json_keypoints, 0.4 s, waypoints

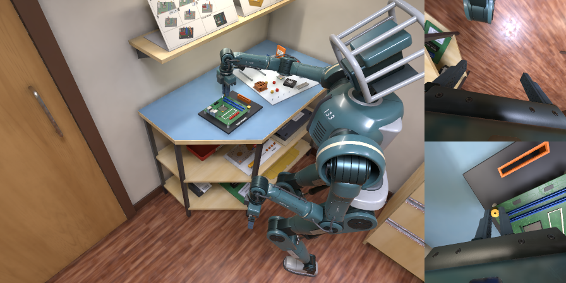R 568 -305 857, 0 0 -100, -77 63 0, 16. L 290 229 670, 0 0 -100, 0 100 0, 110. Base. Camera 274 792 1697, 22 -65 -73, -95 -31 -2
{"right": {"points": [568.1, -304.6, 976.7, 581.8, -316.1, 856.7, 554.2, -293.4, 856.7]}, "left": {"points": [290.2, 229.1, 789.6, 290.2, 294.1, 669.6, 290.1, 164.1, 669.6]}, "base": [0.0, 0.0, 0.000]}

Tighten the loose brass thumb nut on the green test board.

{"right": {"points": [567.9, -304.5, 976.7, 586.9, -317.3, 856.7, 548.8, -292.1, 856.7]}, "left": {"points": [290.1, 229.1, 789.6, 290.1, 294.1, 669.6, 290.1, 164.1, 669.6]}}
